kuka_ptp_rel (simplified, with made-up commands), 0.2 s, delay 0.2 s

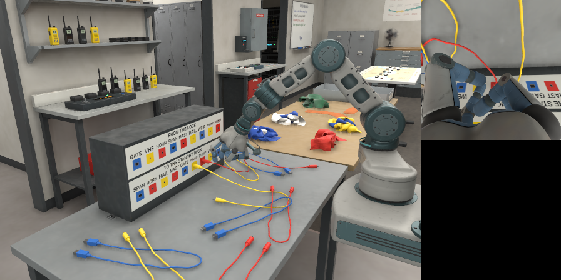R joints 72 -91 34 102 11 15 -29, 631 -51 92, 52 -3 -85, 64 68 37, 34, tips 0 -25 127, -23 0 99, 0 28 157, -28 0 157. Torso joints 585. Base. Camera -8 963 571, 54 -78 -31, -83 -56 -2

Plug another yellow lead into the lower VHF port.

PTP_REL {A1 3.02, A2 -2.68, A3 -3.02, A4 5.89, A5 1.02, A6 -1.24, A7 3.95}
GRIP(33.5)
